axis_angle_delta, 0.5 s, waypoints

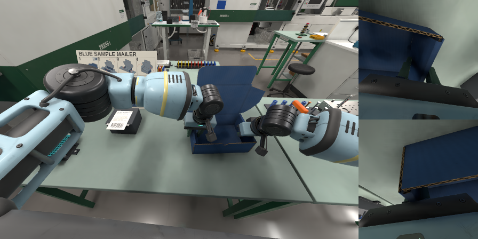R 547 -249 23, 44 5 -90, -12 99 -1, 9. L 516 -28 41, 13 14 -98, -13 98 12, 34. Base. Head 5 46. Camera 194 7 461, 69 6 -72, 9 -100 0

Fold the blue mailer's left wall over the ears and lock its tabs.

right position: 0.1 0.0 -0.8; rotation: 0.10 -0.94 -0.32 1.9; gripper: 4.4
left position: 0.2 0.7 0.0; rotation: -0.12 -0.99 -0.08 14.1; gripper: 1.1
base: 0.0 0.0 0.0
